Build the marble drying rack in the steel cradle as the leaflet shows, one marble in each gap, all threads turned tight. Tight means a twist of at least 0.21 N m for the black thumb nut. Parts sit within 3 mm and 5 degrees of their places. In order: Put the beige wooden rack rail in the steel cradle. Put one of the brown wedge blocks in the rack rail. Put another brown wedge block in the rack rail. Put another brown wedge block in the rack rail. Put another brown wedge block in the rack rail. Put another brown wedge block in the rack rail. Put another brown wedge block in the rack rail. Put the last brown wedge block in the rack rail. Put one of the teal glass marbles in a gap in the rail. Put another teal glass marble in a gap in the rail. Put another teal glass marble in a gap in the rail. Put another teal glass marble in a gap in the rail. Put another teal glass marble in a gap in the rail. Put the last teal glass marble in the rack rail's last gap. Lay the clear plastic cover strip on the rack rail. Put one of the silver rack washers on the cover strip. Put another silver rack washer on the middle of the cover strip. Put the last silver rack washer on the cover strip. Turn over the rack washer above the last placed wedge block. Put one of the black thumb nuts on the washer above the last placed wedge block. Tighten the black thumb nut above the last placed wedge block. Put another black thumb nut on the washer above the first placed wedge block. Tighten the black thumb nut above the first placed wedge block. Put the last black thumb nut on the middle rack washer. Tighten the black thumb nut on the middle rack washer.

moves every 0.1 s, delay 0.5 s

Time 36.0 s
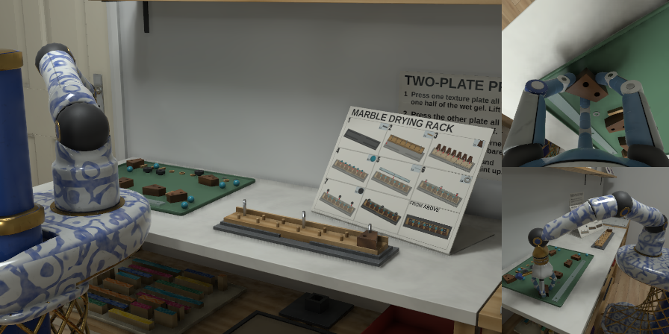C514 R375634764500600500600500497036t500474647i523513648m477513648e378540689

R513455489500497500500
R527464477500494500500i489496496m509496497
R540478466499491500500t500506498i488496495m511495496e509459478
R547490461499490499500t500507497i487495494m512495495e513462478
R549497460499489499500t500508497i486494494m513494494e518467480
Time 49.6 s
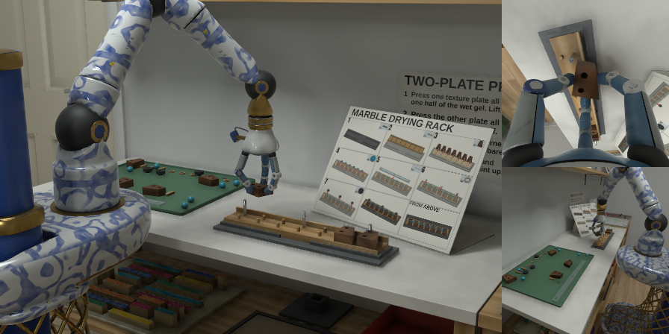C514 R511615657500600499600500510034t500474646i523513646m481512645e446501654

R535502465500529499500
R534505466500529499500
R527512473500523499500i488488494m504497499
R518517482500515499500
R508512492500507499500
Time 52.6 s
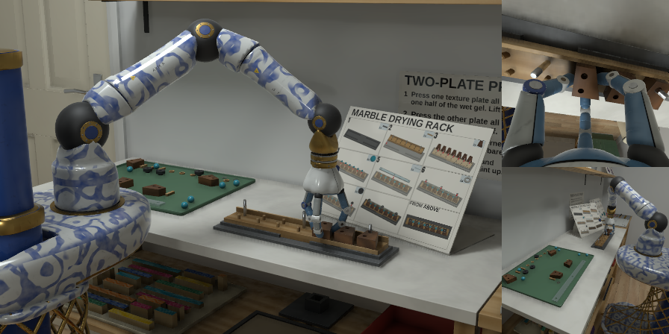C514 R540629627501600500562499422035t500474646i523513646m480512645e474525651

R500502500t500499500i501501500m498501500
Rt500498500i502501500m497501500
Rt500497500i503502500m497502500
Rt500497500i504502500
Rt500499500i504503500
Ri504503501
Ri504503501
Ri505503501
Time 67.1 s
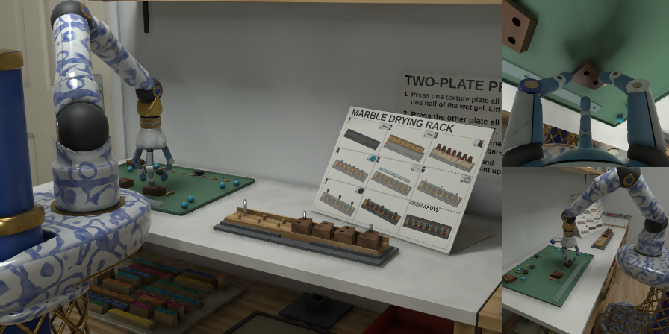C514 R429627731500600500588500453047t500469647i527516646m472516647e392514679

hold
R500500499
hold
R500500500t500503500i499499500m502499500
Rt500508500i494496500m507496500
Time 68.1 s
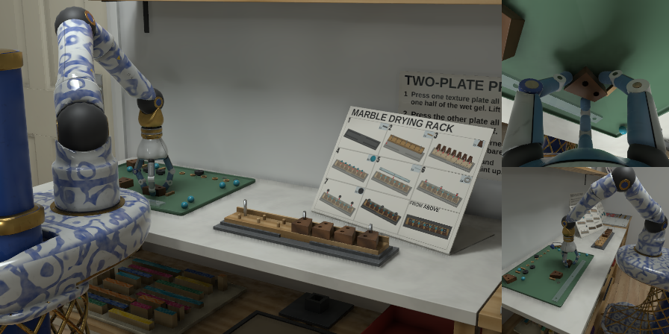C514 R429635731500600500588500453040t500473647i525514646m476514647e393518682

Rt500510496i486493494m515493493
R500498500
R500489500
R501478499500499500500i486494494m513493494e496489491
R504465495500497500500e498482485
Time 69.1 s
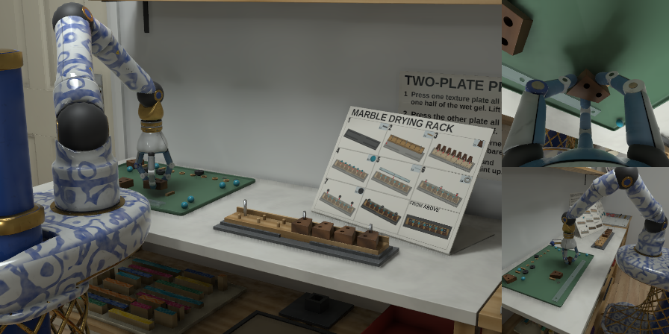C514 R430626730500600500589500455034t500477646i523513646m478513646e392513678

R544499456499474500500
R544499456499474500500
R544499456499474500500
R543500457500475500500i485495495m514494494
R543500457500475499500
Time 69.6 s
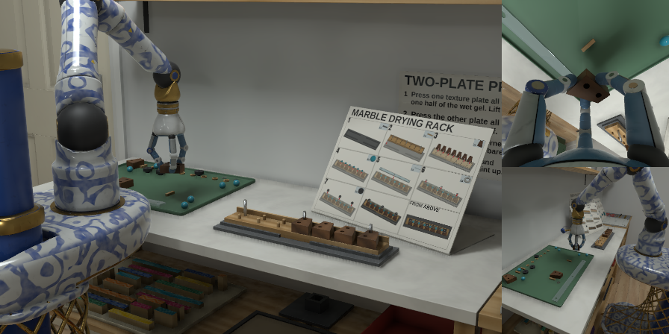C514 R450615710500600500600500494034t500477646i523513646m478513646e404501667

R544499457499474499500
R543499457499474500500
R543500457500475500500
R544500457500474499500e528503488
R544500457499474499500
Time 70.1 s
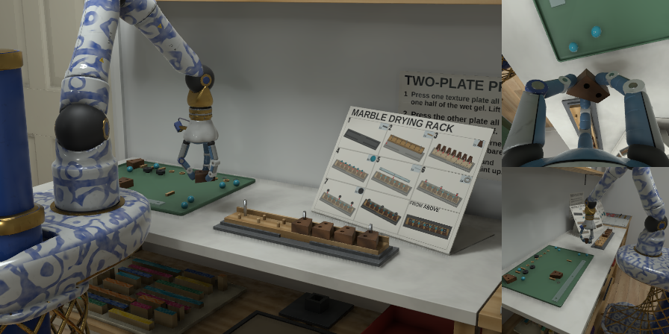C514 R474614687500600500591500541034t500477646i523513646m478513646e422495658

R543500457499475499500
R543500457500475500500
R542502457500475500500
R540505461499477499500
R529512472499483499500
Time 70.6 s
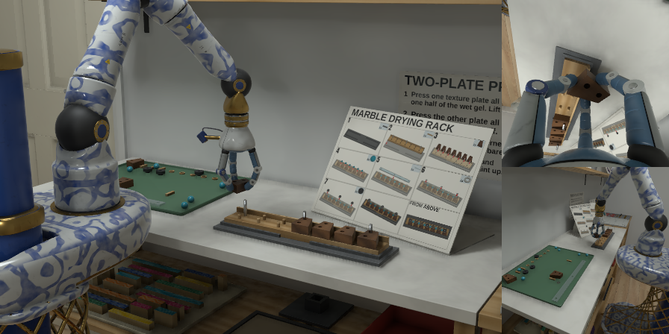C514 R498615663500600499562500579034t500477646i523513646m478513646e438496651

R516516483500490499500t500508497i484495494m515494494
R507511493500495499500
R502504498
hold
hold
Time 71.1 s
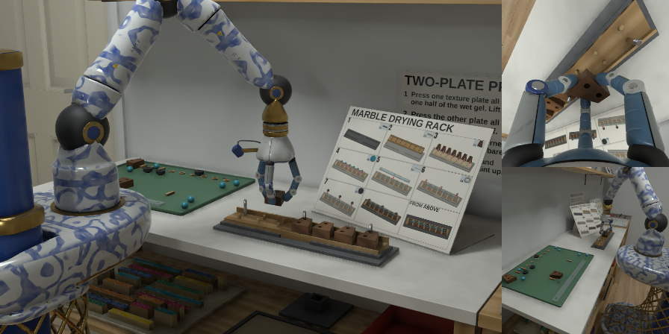C514 R516617644500600499529501596034t500477646i523513646m478513646e455501643

hold
hold
R498504500501506500500
R497509499502510501500
R498510499502507501500
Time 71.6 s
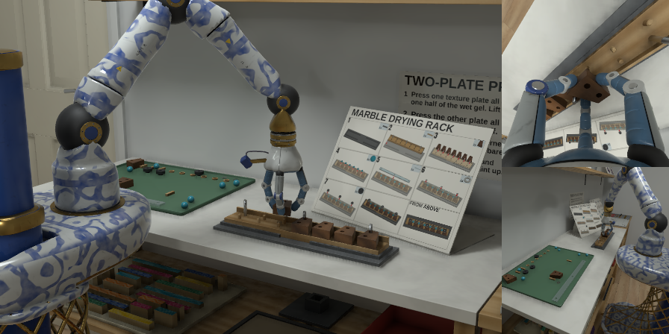C514 R518620642501600499524501597034t500477646i523514646m478513646e458503642

R499510500
R500509500
R500507500
R500507500
R500507500
R500506500
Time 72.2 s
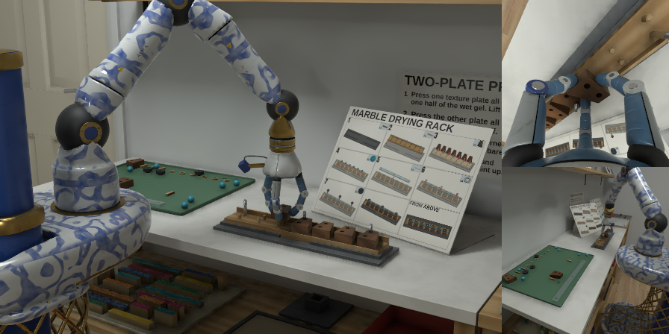C514 R517625642500600501534499594034t500477646i523514646m478513646e460504642

R500504500t500507497i484495493m515495493
R500503500
R500501500
hold
hold
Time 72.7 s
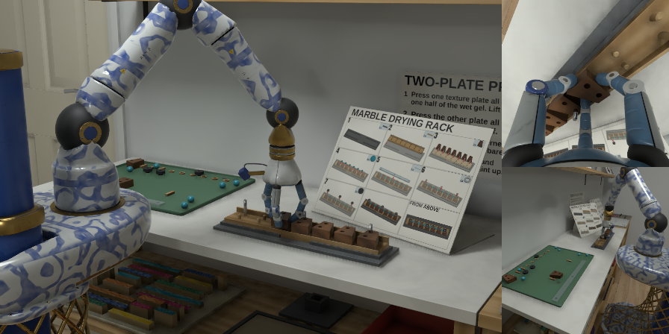C514 R518629642500600501533499594034t500477646i523514646m478513646e462506643

Rt500503499i492498497m508497497
R500501500t500499500i499500500m501500500
Ri501500500m499500500
Rt500498500i501501500m498501500
Rt500498500i502501500m498501500
Rt500497500m497502500
Rt500494500i504502500m494503500
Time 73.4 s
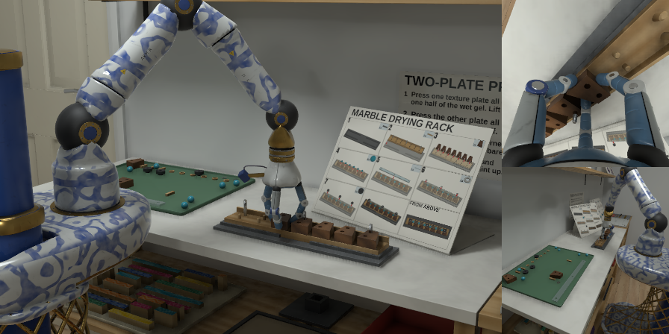C514 R517629642500600501533499594035t500477646i523514646m478514646e462507643

Ri502501500m493503500
Rt500496501m492504501
R501501500m491504501
Rt500499500
R501500500t500499500m490503502
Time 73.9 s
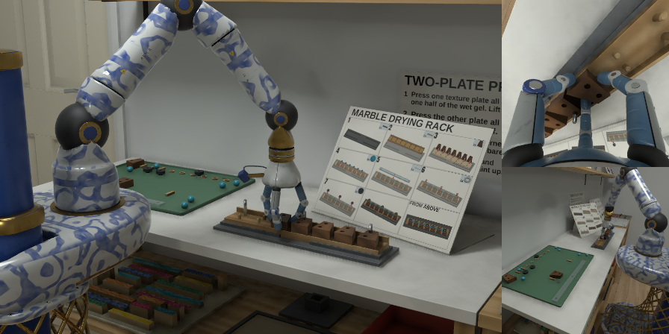C514 R517629642501600501533499594041t500473646i526515646m477515646e462507643

R501494500
R501484499m490502502e492494501
R498475506500501500500
R492469519500502500500m502499500
R486475534500503500500m506498499
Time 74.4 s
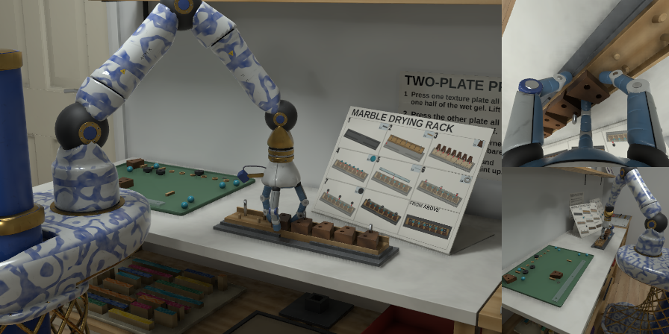C514 R517629643501600501533499594048t500468646i528516646m472518646e462507643

R480488549501504500500m507497499
R477498556501505499500
R477500558501505499500
R476500559501504499500
R476500558501504499500m501500500
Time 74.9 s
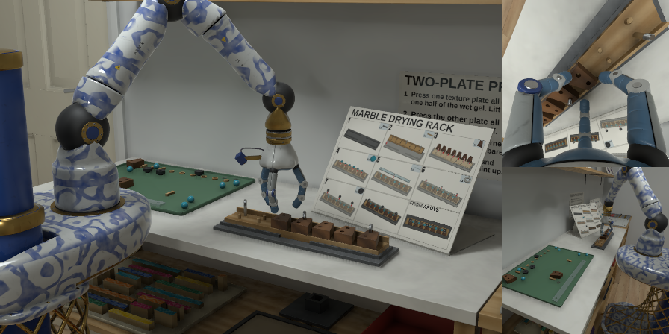C514 R513616653501600502537498593051t500468647i528516646m469518647e453501645

R476500557501505499500e481507525
R477500558502505499500e482509526
R476500559502505499500
R477500558501504499500
R477500557501504499500
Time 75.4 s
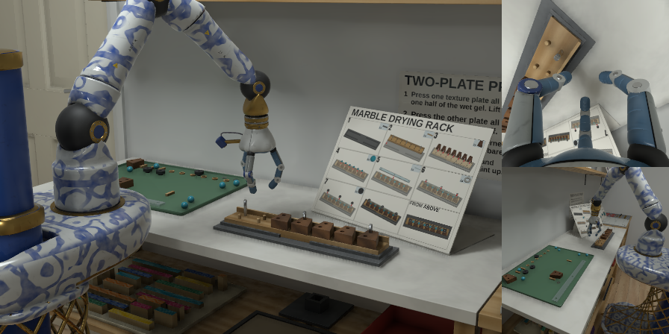C514 R500616685504600503545496589048t500468647i528516646m472516647e442501656

R477500558502505499500
R476500558502505499500
R477501557502504499500
R477503558502504499500
R478505558502505499500
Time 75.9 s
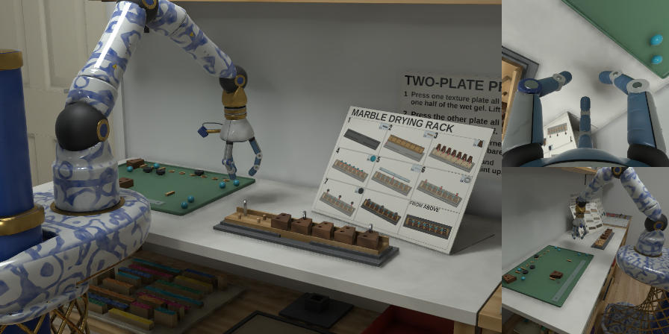C514 R489616713506600504552494585048t500468647i528516646m472516647e432507670

R479511556502505499500
R480518552503504499500
R483521544503503499500
R487518532502503499500
R493511519
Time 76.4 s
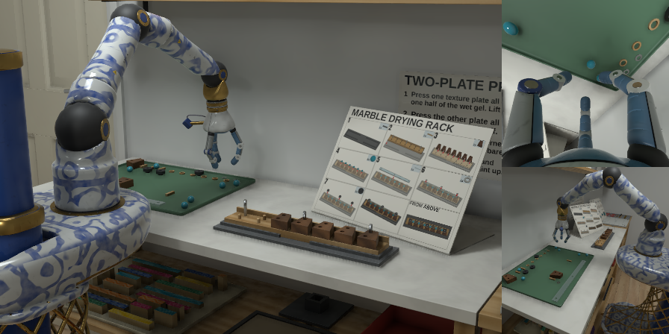C514 R476617745508600505559491580048t500468647i528516646m472516647e426520684

R498505508
hold
hold
hold
B500502500
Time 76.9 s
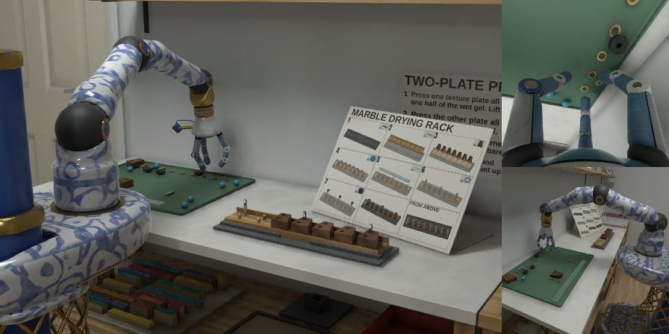C514 R467626766510599506563489577048t500468647i528516646m472516647e424539694

B500507500
B500514500
B500521500
B499527500
B499533500
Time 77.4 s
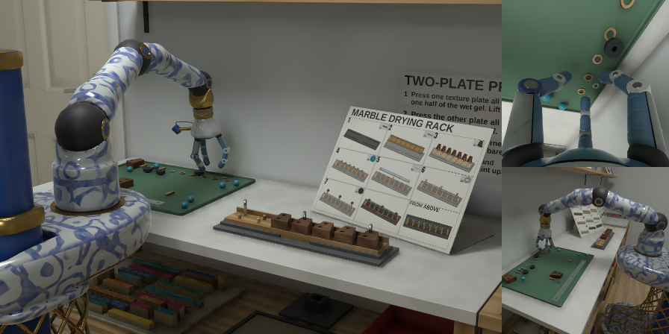C514 R467626767510599507563488577048t500468647i528516646m472516647e424539694

B499539500
B499544500
B498547500
B498549500
B499551500
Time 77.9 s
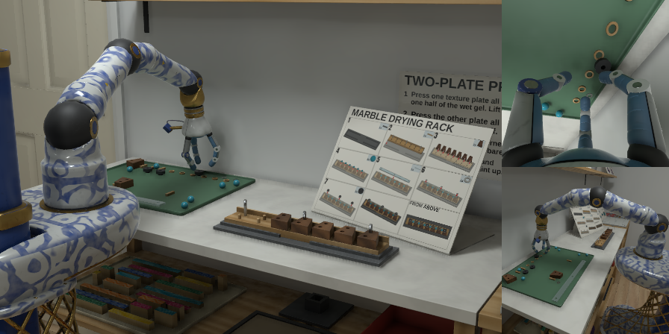C514 R455626774510599507563488577048t500468647i528516646m472516647e414539700

R500500500 B499551500
B498550500
B498547500
B499544499
B499540500
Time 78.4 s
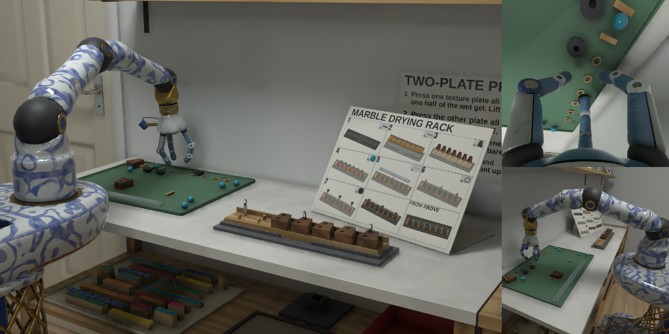C514 R435626787510599507563488577048t500468647i528516646m472516647e392539714

B499536500
B499530500
B500523500
B500516500
B500509500
